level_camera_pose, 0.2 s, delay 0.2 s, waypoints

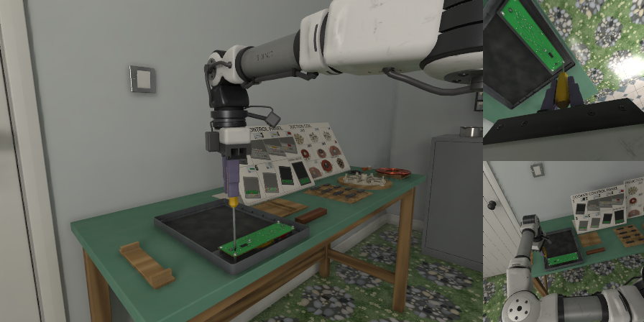R -22 137 511, 0 100 0, 31 0 -95, 19. Base. Camera 299, 0 16 99, 100 2 0
R494534378500600500531500405019 B500500500

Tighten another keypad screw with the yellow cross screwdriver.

R495534377500600500597500475009
